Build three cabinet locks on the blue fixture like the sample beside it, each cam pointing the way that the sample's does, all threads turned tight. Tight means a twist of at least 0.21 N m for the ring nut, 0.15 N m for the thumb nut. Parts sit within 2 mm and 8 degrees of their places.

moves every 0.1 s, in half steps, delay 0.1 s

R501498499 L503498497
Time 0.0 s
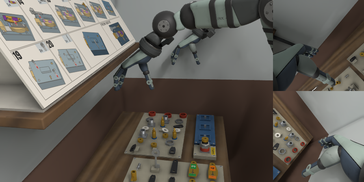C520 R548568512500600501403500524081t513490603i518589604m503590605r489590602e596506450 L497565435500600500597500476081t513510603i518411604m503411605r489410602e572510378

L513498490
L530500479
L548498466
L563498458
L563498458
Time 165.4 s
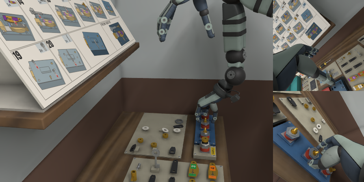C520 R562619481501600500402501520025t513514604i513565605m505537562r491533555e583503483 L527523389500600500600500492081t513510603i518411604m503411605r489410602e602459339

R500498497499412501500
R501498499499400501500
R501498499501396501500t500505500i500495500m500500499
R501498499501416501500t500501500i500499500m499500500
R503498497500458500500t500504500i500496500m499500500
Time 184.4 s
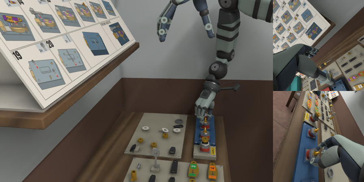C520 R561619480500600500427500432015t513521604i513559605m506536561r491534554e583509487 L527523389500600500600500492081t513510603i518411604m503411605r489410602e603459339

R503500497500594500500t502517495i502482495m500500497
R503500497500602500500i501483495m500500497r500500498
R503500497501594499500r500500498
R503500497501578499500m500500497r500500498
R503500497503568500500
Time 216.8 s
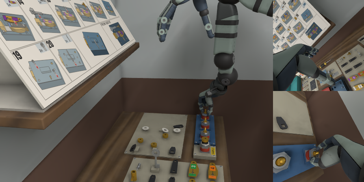C520 R566619500500600499463500593014t512522604i513559605m505537554r491535549e578503477 L527523389500600500600500492081t513510603i518411604m503411605r489410602e602459339

R501502499501602499500
R501500499500608500500
R501500499500610500500
R501502499499610499500
R501502499499610499500
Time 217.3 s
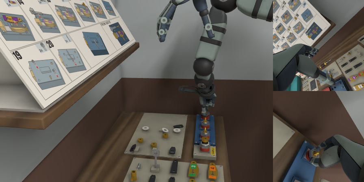C520 R566619500500600501554500584014t512521604i513559605m505537553r491536547e573508472 L527523389500600500600500492081t513510603i518411604m503411605r489410602e602459339

R501500499500610500500
R501500499500610500500t504517495m500500499
R501502499497610500500
R501500499499606501500t504515496i502485496
R501500499500572500500t501506499i501494499
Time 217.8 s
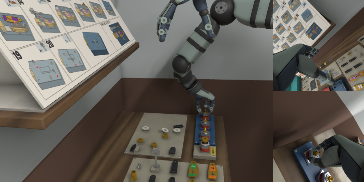C520 R565619500500600500600500497014t513522604i513559605m505537553r491536547e575519480 L527523389500600500600500492081t513510603i518411604m503411605r489410602e602459339

R501498499500528500500t499500500i500501500m500500501
R503498497499472501500t499499500
R503500497499422501500t500499500
R501498496500396500500t500499500i500501500
R501496496500390500500t500498500i500502500
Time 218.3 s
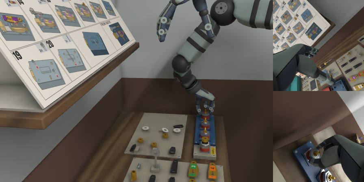C520 R565620500500600500599500513018t512519604i513561605m505537553r491536547e575519481 L527523389500600500600500492081t513510603i518411604m503411605r489410602e602459339

R501496499500390500500t499496500i500504500
R503498500500392500500
R503498500500392500500
R501498499500392500500t500498500i500499500m500499504r500499504
R500498497500394503500t501499500i500499500m500500505r500498505
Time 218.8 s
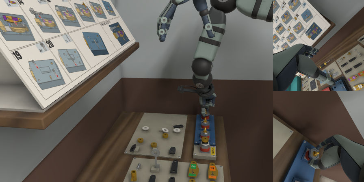C520 R566619500501600500540500592024t512515604i513565605m505537553r491536547e573509472 L527523389500600500600500492081t513510603i518411604m503411605r489410602e602459339

R500498497500392503500t501499500m500500505r500498506
R501498499500402503500m500500505r500499505
R501498499500416500500
R501498499500424500500m500500503
R501498499500428500500i500501500r500500501
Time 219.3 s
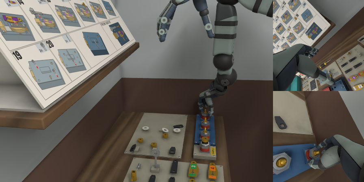C520 R566619500501600500453501588024t512514604i513564605m505537561r491534555e577503476 L527523389500600500600500492081t513510603i518411604m503411605r489410602e602459339

R501498499500432500500m500500501
R500498500499434501500t500501500i500499500
R499498499499430501500t500504500i500496500
R499496499499422501500t500505500
R500496497500424503500i500498500
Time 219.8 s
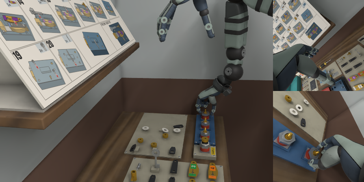C520 R566619500501600500409501541022t513516604i513563605m505537562r491534555e588502489 L527523389500600500600500492081t513510603i518411604m503411605r489410602e602459339

R501498496500452503500t500504500i500501500
R501498496t500501500i500498500
Rt501508498i501490498m500500499r500500499
R500498497500500500500t501514496i502483496m500500497r500500497
R500498497500508500500t501517495i502482495
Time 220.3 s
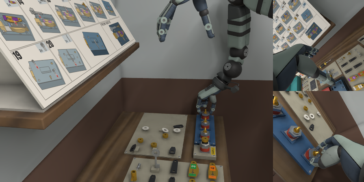C520 R566619500500600500401500514015t513521604i513560605m505537562r491534555e592505494 L527523389500600500600500492081t513510603i518411604m503411605r489410602e602459339

R500500497500538500500m500500497
R501500496500568500500t502517495m500500497r500500498
R501500496501576499500r500500498
R501502496501572499500m500500497r500500498
R503502497500568500500
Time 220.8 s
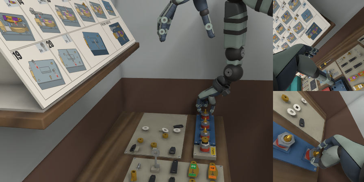C520 R566619500500600500419501558014t511522604i513559605m505537557r491534551e587502488 L527523389500600500600500492081t513510603i518411604m503411605r489410602e602459339

R503502497500568500500m500500498r500501498
R501500499500572500500t504516496m500500498
R501500499501576499500
R501500499501586499500m500501498r500501498
R500500497501598499500
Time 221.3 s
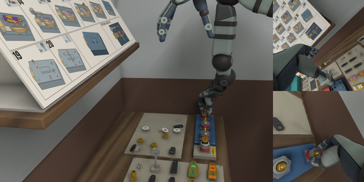C520 R566619500500600499473501596014t512522604i513559605m505537554r491535549e577504476 L527523389500600500600500492081t513510603i518411604m503411605r489410602e602459339

R500502497501606499500
R501502499501610499500
R501500499500610500500
R501500499500610500500
R501502499499610499500
